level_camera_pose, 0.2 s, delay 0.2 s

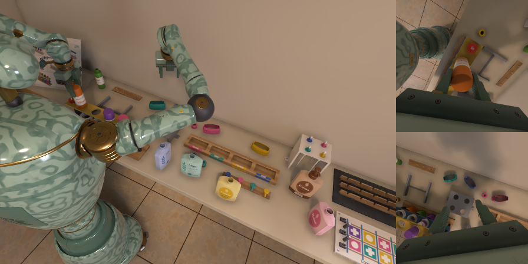R -82 569 847, -4 95 30, 99 1 12, 62. L -489 645 789, 1 100 1, 16 -1 99, 43. Base. Camera 902, 6 74 67, 100 -8 0
R479642462496595530599501512062 L378661447501600501516499599043 B500500500

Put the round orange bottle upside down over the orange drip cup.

L378663447501600501516499599039
